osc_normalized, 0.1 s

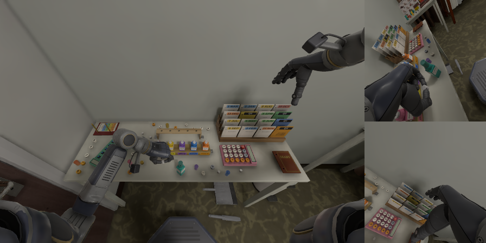R 483 -343 435, 0 0 -100, 100 0 0, 96, tips 15 -12 123, 21 106 124, 4 106 125, -13 107 122, -28 104 102. L 387 89 98, 0 1 -100, -20 98 1, 1, tips 18 -34 106, 19 -57 108, 6 -43 68, -10 -40 60, -21 -40 54. Base. Head 0 48. Camera 111 -1 693, 67 0 -74, 0 -100 0

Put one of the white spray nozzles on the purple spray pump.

[0.002, -0.001, -0.001, 0.000, 0.000, 0.000, -1.00, 0.000, 0.000, 0.000, 0.000, 0.000, 0.000, 0.000, 0.000, 0.000, 0.000, 0.000, 0.000, 0.000, 0.000, 0.000, 0.106, -0.078, 0.035, -0.002, -0.001, 0.115, 1.00, 0.000, 0.000, 0.000, 0.000, 0.000, 0.000, 0.000, 0.000, 0.000, 0.000, 0.000, 0.000, 0.000, 0.000, 0.000, 0.000, 0.000, 0.000, 0.000, 0.000]
